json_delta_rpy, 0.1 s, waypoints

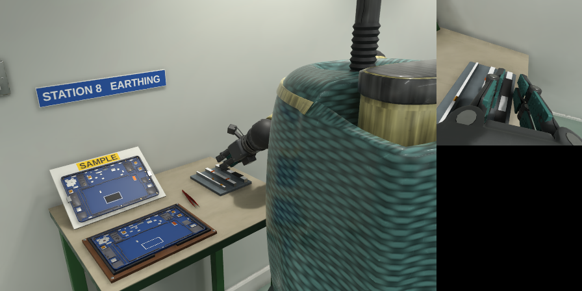R 593 67 856, 75 26 -61, 32 -95 0, 28. Camera -479 442 1337, 89 -29 -35, -32 -95 -4

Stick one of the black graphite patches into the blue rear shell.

{"arm": {"position": {"x": 0.2, "y": 0.2, "z": -7.6}, "rotation": {"roll": -0.1, "pitch": -0.1, "yaw": 0.7}}}
